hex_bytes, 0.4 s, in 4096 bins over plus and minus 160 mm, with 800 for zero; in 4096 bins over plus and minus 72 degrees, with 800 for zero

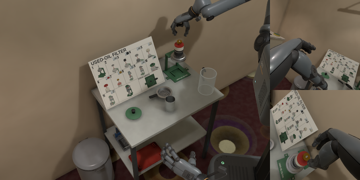R 207 933 1359, -1 100 0, -94 -1 35, 41, tips 17 18 124, 26 75 124, 6 75 124, -13 40 67. L 123 986 617, -8 31 95, 93 38 -5, 96, tips 17 13 122, 29 -106 123, 6 -107 125, -18 -107 121. Base. Camera 1978, -4 71 70, 100 6 0

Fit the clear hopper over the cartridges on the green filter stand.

7F78027FF8007F86989388008008008008008008008008008008008008008047FB800800800000800800800800800800800800800800800800800800800
